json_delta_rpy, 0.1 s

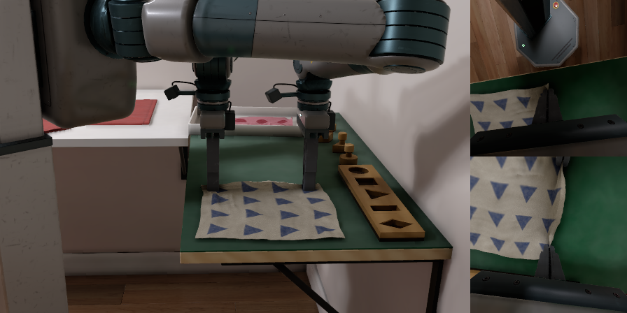R 402 -333 13, -2 -2 -100, 62 79 -3, 2. L 241 -208 13, -2 -2 -100, 62 78 -3, 2. Base. Camera -432 -1085 466, 60 72 -33, 77 -64 1

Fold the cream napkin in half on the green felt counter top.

{"right": {"position": {"x": 7.9, "y": 8.5, "z": 7.9}, "grip": 0.03}, "left": {"position": {"x": 7.8, "y": 8.5, "z": 6.9}, "grip": 0.00}}
